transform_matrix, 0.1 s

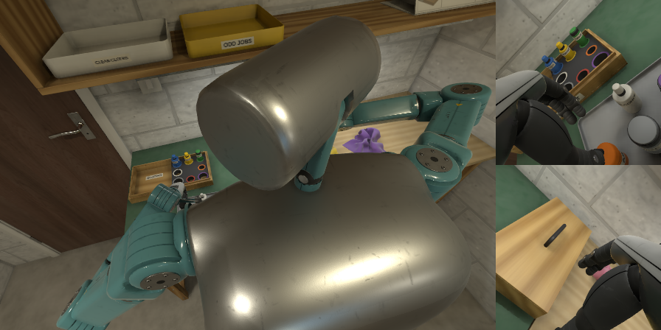R 429 -240 1005, 0 0 -100, 100 0 0, 96, tips 15 -12 123, 21 106 124, 4 106 125. L 385 270 900, 1 0 -100, -100 -1 -1, 48, tips 15 -15 124, 21 -78 125, 4 -78 125. Base. Camera -124 124 1609, 65 -14 -75, -27 -96 -6
right matrix: 0.000 1.000 0.002 0.429 1.000 0.000 0.000 -0.240 0.000 0.002 -1.000 1.005; gripper: 0.096; thumb: 0.015 -0.012 0.123; index: 0.021 0.106 0.124; middle: 0.004 0.106 0.125
left matrix: 0.010 -1.000 0.008 0.385 -1.000 -0.010 0.003 0.270 -0.003 -0.008 -1.000 0.900; gripper: 0.048; thumb: 0.015 -0.015 0.124; index: 0.021 -0.078 0.125; middle: 0.004 -0.078 0.125
base: 0.000 0.000 0.000

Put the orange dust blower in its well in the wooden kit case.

right matrix: 0.000 1.000 0.001 0.430 1.000 0.000 -0.001 -0.240 -0.001 0.001 -1.000 1.004
left matrix: 0.003 -1.000 -0.001 0.369 -1.000 -0.003 0.003 0.274 -0.003 0.001 -1.000 0.884; gripper: 0.047; thumb: 0.016 -0.015 0.124
